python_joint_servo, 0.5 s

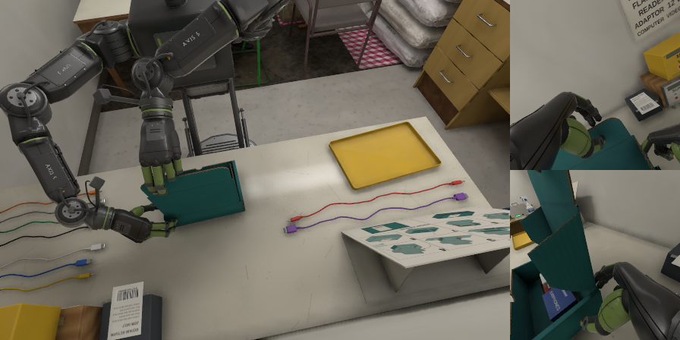R joints 96 37 -128 65 -3 51 140, 548 -140 66, -44 56 -71, 79 61 -1, 58, tips 15 11 124, 24 84 125, 7 83 125, -10 40 66, -21 39 60. L joints 129 3 -117 90 69 -60 103, 570 -75 277, 35 -12 -93, -94 -5 -34, 23, tips 15 -28 124, 24 -66 125, 6 -65 126, -10 -40 66, -21 -39 60. Torso joints 351. Base. Camera 870 105 755, -52 5 -85, 17 98 -5
right.servo_j([1.683, 0.643, -2.231, 1.136, -0.047, 0.888, 2.435])
right.gripper.move(0.058)
right.move_thumb(0.015, 0.011, 0.124)
right.move_index(0.024, 0.084, 0.125)
right.move_middle(0.007, 0.083, 0.125)
right.move_ring(-0.010, 0.040, 0.066)
right.move_little(-0.021, 0.039, 0.060)
left.servo_j([2.257, 0.060, -2.039, 1.578, 1.201, -1.041, 1.800])
left.gripper.move(0.023)
left.move_thumb(0.015, -0.028, 0.124)
left.move_index(0.024, -0.066, 0.125)
left.move_middle(0.006, -0.065, 0.126)
left.move_ring(-0.010, -0.040, 0.066)
left.move_little(-0.021, -0.039, 0.060)
torso.move(0.351)
base.move(0.000, 0.000, 0.000)

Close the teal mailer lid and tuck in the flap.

right.servo_j([1.683, 0.644, -2.231, 1.136, -0.048, 0.888, 2.434])
right.gripper.move(0.057)
right.move_thumb(0.015, 0.010, 0.124)
right.move_index(0.024, 0.081, 0.126)
right.move_middle(0.007, 0.082, 0.125)
right.move_ring(-0.010, 0.040, 0.065)
left.servo_j([2.256, 0.059, -2.039, 1.578, 1.201, -1.042, 1.800])
left.gripper.move(0.006)
left.move_thumb(0.015, -0.036, 0.124)
left.move_index(0.024, -0.057, 0.125)
left.move_middle(0.006, -0.053, 0.126)
